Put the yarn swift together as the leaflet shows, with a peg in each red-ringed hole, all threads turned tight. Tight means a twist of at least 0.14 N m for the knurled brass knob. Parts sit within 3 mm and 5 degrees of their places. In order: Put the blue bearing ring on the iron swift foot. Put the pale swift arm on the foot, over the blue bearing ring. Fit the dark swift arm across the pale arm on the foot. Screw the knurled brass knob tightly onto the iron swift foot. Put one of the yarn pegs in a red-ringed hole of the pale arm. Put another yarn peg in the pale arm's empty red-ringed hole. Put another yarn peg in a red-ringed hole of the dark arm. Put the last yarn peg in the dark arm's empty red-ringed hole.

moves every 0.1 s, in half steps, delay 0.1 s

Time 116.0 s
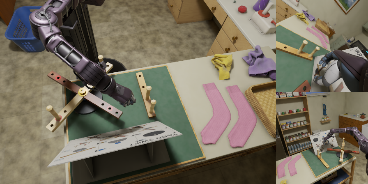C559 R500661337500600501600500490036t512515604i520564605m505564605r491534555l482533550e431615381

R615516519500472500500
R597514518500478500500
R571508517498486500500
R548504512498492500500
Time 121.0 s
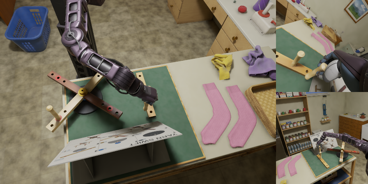C559 R513664340501600499600499498011t513528604i520551605m505551605r492534551l482533546e435618381

R382462497502538500500e391390522
R382464495502538500500t501511497r500501498l500501498e409400532
R392472494502534500500
R408480494500526502500
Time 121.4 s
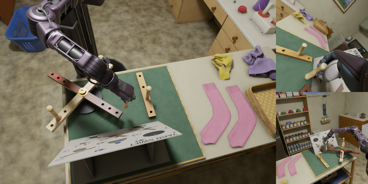C559 R490656339501600500596499472011t513528604i520551605m505551605r492534549l482533544e416597387

R432492495500518500500
R452502498500512500500
R474506501500506502500t501512496r500501499l500501500
hold
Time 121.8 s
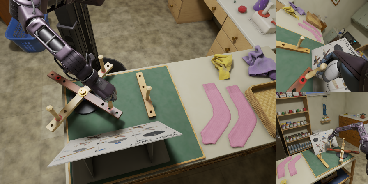C559 R477655337501600500592499461011t513528604i520551605m505551605r492535548l482534543e409593390

hold
R502500502
hold
hold
hold
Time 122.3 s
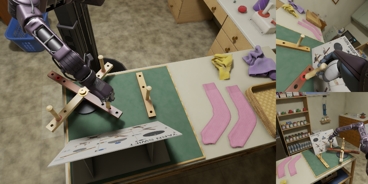C559 R476656337500600500592500460011t512528604i520551605m505551605r492535547l482535543e409593391

hold
R504498502
R506500500
hold
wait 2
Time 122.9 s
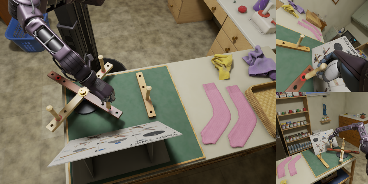C559 R476656337500600500592500461011t512528604i520551605m505551605r492535547l482535543e410593390

R504502508
R506506510500500498500
R504510508
R502512506
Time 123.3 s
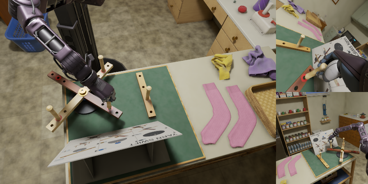C559 R477657338501600500592499460011t512528604i520551605m505551605r492535547l482535543e409593390

R502518504
R502524502
R502518502
R502508502
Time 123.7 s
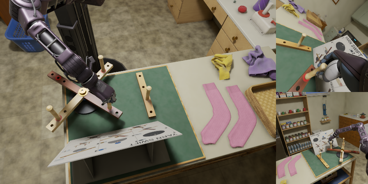C559 R477661338501600500592499461011t512528604i520551605m505551605r492535547l482535543e410595390

hold
hold
hold
R502506502
R502512502
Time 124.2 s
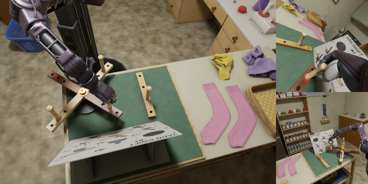C559 R477662338501600500592499461011t512528604i520551605m505551605r492535547l482535543e410595389

R502510502
hold
hold
hold
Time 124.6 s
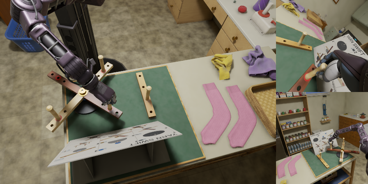C559 R477663338501600500592499460011t512528604i520551605m505551605r492535547l482535543e410595389

R502500502500502500500t500506498i499496499m500497499
R502500502500506500500t500501500i500499500m500499500
R502500502500506500500t500498500i500502500m500502500
R500498502500506500500t500496500i500504500m500504500
R500498502500506500500t500490500i500511500m500511500r500500501l500500501
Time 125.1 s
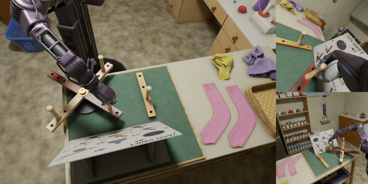C559 R477663338501600500590499457015t512525605i520553605m505553605r492535547l482535543e411594389

R502494502500506500500t500489500i500511500m500511500r500498503l500499503
R502476502r500499505l500499502
R502456504500500500500t501496500r500499503l501499504
R506446506r500500502l500500503
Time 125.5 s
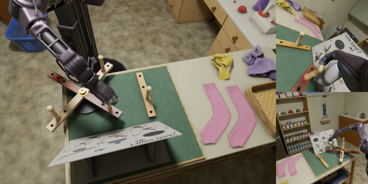C559 R477659338501600500589499455036t512515605i520564606m505564605r492534551l482534546e410592390

R516452511500502502500r500500502
R543474522500510502500
R575498533500520502500r500500502l500500501
R596516544500528500500r500500502l501499502e582456491
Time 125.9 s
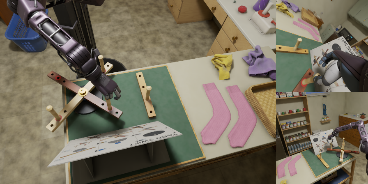C559 R484653342500600500586500449037t513514605i520564606m505564605r492534553l481534548e415586391

R606526550500534500500r500500502e594464490
R608532554500536498500e601482488
R610534554500538498500
R602532550500536498500
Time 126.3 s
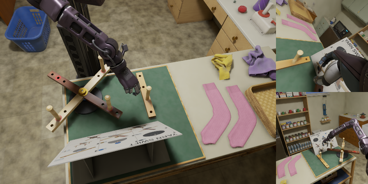C559 R506659352499600500572501430037t513514605i520564606m505564605r492534555l482533550e435581389

R588526542500530498500
R569520533500520498500
R549514524500512498500
R529508517500506498500
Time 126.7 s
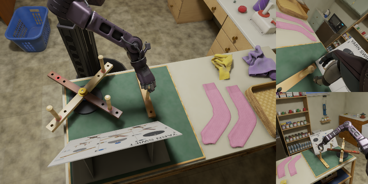C559 R520664358499600500560500420037t513514605i520564606m505564605r492534555l482533550e448586387

hold
hold
hold
hold
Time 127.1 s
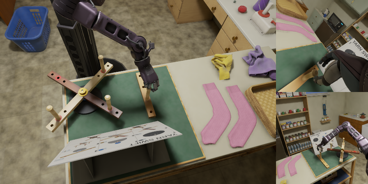C559 R522664359500600500559500419037t513514605i520564606m505564605r492534555l482533550e450586387

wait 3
R498498502
R496498502
hold
hold
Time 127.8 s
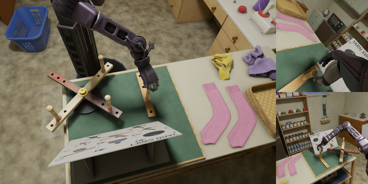C559 R522664359500600500559500420037t513514605i520564606m505564605r492534555l482533550e449586387

hold
R500514500t500505500i499494500m500495500
R498532500
R498546500t500505500i500495500m500495500
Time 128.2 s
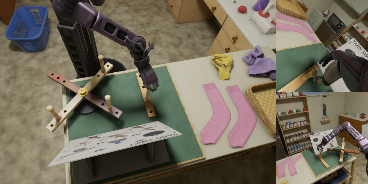C559 R521666359500600500559500420032t513517605i520561606m505562605r492534555l482533550e450588386

R500548502t500503499m500498499
R500542502t500508498i500496499m500496499r500500498l500500498
R500532502t500502500i500498500m500499500r499500500l500500499
R498518502t500505499i499497499m500497499r500500499
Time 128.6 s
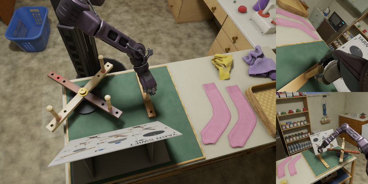C559 R521675359500600500559500419021t513523604i520556605m505557605r492534554l482533549e452593385

Rt500497501i500502500m500501500r500500501l500500501
hold
Rm500502501
hold
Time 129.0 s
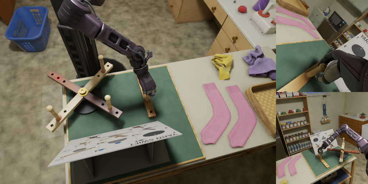C559 R521677359500600500559500420024t513521604i520558605m505557605r492534555l482533550e452594385

hold
Rt500505500i500496500m500495500
hold
Rt500505500i500496500m500495500
Rt500505500i500496500m500495500
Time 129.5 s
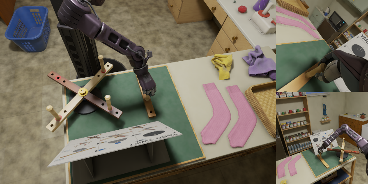C559 R521677359500600500559500420016t513525605i520554605m505553605r492534555l482533550e452594385

Ri500496500m500495500
Rt500499500i500501500m500495500
Rt500502500i500499500m500499500
Rt500508498i499497499m500499499
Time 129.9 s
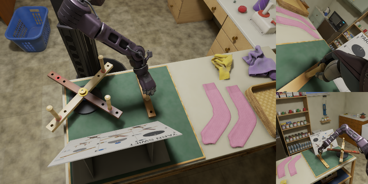C559 R521677359500600500559500420013t513525605i520553605m505549606r492534555l482533550e452593385

Rt500511497i499495499m500497498r500500497l500500498
Rt500508497m500497498l501500498
R500486504t501508497i499494498m500496498
R500464504t501507498r500500498l501500498e494476506
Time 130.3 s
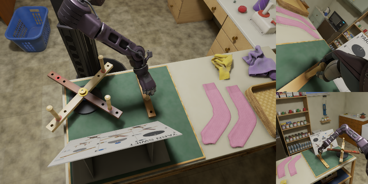C559 R521676359500600500559500420010t512528604i520553605m505549605r492534553l482533548e452593385

R488446506500494500500m500497499r500500498e472466507
R464440509498484500500r500500498l500500498e442466506
R435444515498474500500e422458511
R411454521500466500500t502510497r500500498l500500498e415438525
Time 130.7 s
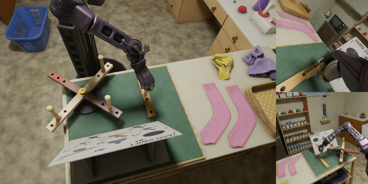C559 R515665360500600499567499426010t512528604i520552605m505548605r492534551l482533546e442586386

R391462524500460502500t502511496i499494498m500497498r500500498e420422541
R377468527502454502500t502512496l500501498e440404562
R369472529500448502500i499493498r500501498e485388579
R367472527500446500500m499496499e519396579
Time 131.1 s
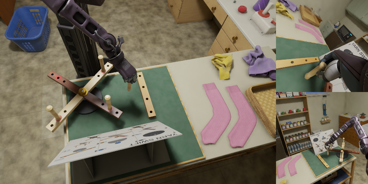C559 R492659364500600500586500450010t513529604i520553605m506548604r492534548l482534544e429568397

R365474529500442500500l500501499e521422565
R363478533502440502500e504454544
R363480531502440502500i499492497m500498499r499501499
R361482531502440504500
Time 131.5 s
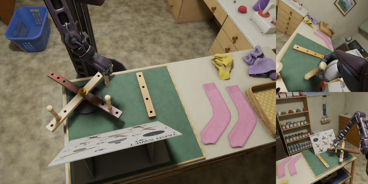C559 R465654370502600499599498487008t513529604i520553605m505546604r492535547l482535543e428557407

R363484531500440504500
R363486531500440504500e474506501
R363488531502440502500e474512495
R365492529502444502500e468518493
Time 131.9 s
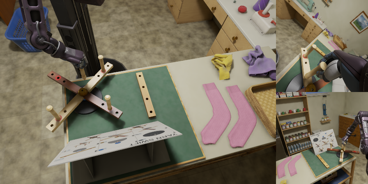C559 R438652375502600499596499527008t513529604i521553605m505546604r491535547l482535543e421558409

R369498529500450504500
R381506525500458504500
R403512522502464504500
R435520513502474504500
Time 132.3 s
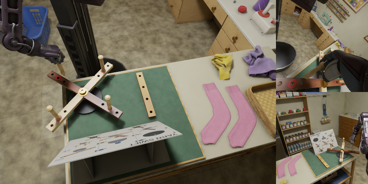C559 R414653380502600500584499554008t513529604i521553605m505546604r491535547l482535543e413562408

R464522509500484504500
R486514503t502509498m501500500r500501500
Rt501506498i498493498m500501500
hold
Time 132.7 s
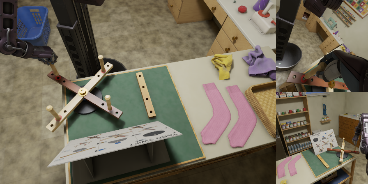C559 R409656381500600500580500560009t513529604i520553605m505547604r491536547l482535543e411565406

hold
hold
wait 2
R506500502
hold
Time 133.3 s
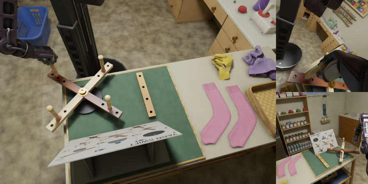C559 R409656381500600500580500560009t513529604i520553605m505547604r491536547l482535543e411565406

hold
hold
R502502496502500500500m501501501
R500506494504500498500
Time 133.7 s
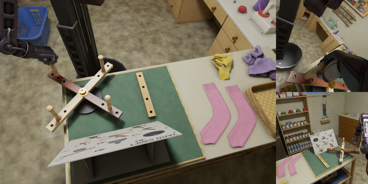C559 R409656381500600500580500560009t513529604i520553605m505547604r491536547l482535543e411565406

R500510494
R502512498502500500500
R502518502
R502524502
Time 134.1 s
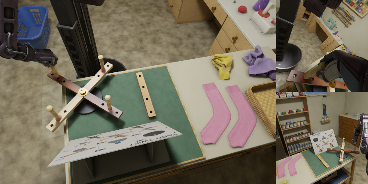C559 R409659380501600502580498560009t513529604i520553605m505548605r491536547l482535543e411568404

R502518502
hold
Rt502508499i499492498m500499500
Rt502509498m500498499
Rt502510497i499491497
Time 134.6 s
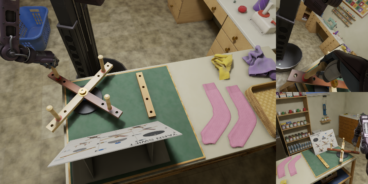C559 R409661380501600502580498560009t512529604i520553605m505548605r491536547l482535543e410569403

R502498500
R502490502t503510497
R502482502
R502476502t503508498i498492498m499500500
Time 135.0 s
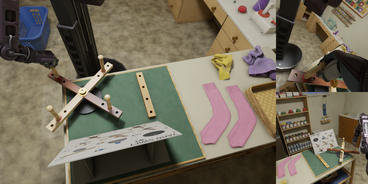C559 R409659380500600502580498560009t513529604i520553605m506547604r491536547l482535543e411568404

R504480502
hold
hold
hold
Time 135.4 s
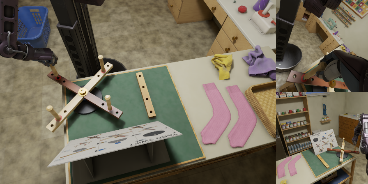C559 R409657380500600502580498560009t513528604i520553605m505547604r491536547l482535543e411567405

R502502502498500500500t502509497m500497498
R504506502496500498500
R504508502t502510497i499490497
R504508502t502511497m500499500
R502516502
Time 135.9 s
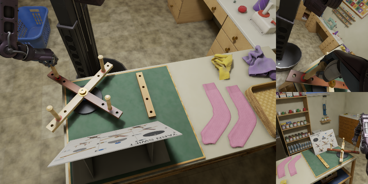C559 R409658380502600500580499560008t513529604i520553605m505545603r491536547l482535543e410567404

R502524502
R502520502
hold
hold
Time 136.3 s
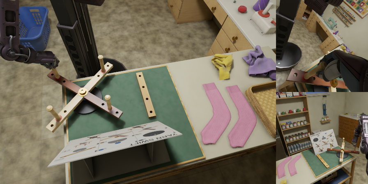C559 R409662380502600500580498560008t513529604i521553606m505546604r491536547l482535543e410569403

hold
R504506502
R502512502
R502512502
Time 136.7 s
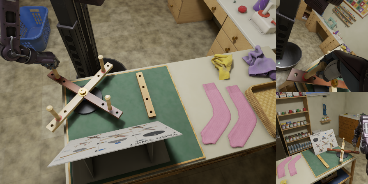C559 R409663380502600500580499560008t513529604i521553606m505546604r491536547l482535543e409570403

hold
hold
hold
R502498502500502500500t501505498i499495498
R502498500500504500500t501500500i500499500
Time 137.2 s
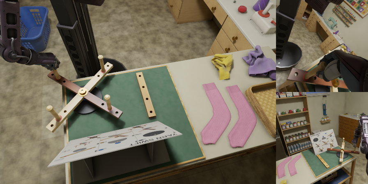C559 R409664380502600500580498559008t513529604i521553605m505545603r491536547l482535543e409570402

R502500500500506500500t500498500i500502500m500502500
R504500502500506500500t500496500i500504500m500505500
R504500502500506500500t500490500i500510500m500513501r500500501l500500501
R502494502500506500500t500483500i499516500m500519502r500497503l501498502
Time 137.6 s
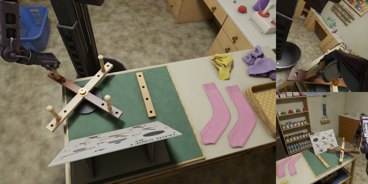C559 R409664380502600500583498556018t513524605i521558606m505551604r491536547l482535543e409570403

R502476502500502502500t500486500i499511500m500516502r500498505l500499504
R502454502t500492500m501510501r500499503l500499503
R504436502r500500502
R506426500500498500500i500499500r500500502l500500501
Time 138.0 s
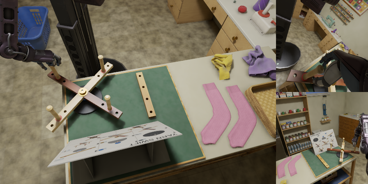C559 R409656380501600500583499555045t512511605i520569606m505567606r491534551l482533547e411566406

R516416495500506500500l501500501
R529412485500516500500m500501500r500500502l501500501
R543424476500526500500r500500502l500500501
R553444470500534500500l500500501
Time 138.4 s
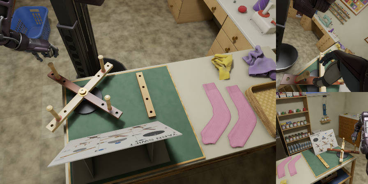C559 R414640377501600500588499547045t512510605i520568606m506568606r492534554l482533548e416557412

R557458468500536500500r500500502l500500501
R553462470500536500500l500500501e558482498
R545468476500530500500e570488489
R535478479500522502500l501500501e557496488
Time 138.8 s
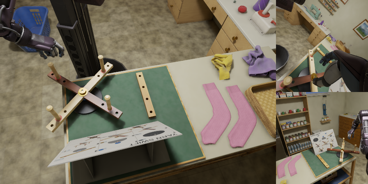C559 R424632371500600501597500525045t513510605i520568606m505568606r492534555l482533549e426554412

R521490487e524502493
Re506504496
R500500502498500498500
hold
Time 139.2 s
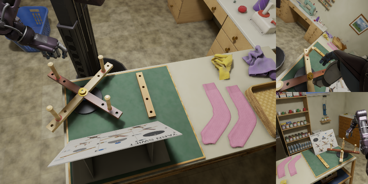C559 R426631369500600500598500521045t513510605i520568606m505568606r492534556l482533550e430554412

hold
hold
hold
hold
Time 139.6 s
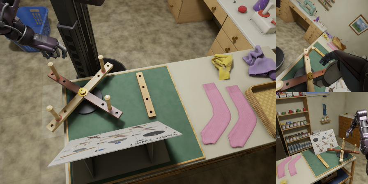C559 R426631369500600500598500521045t513510605i520568606m506568606r492534556l482533550e429554412

hold
hold
hold
hold
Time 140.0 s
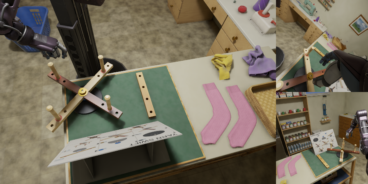C559 R426631369500600500598500521045t513510605i520568606m505568606r492534556l482533550e429554412

done
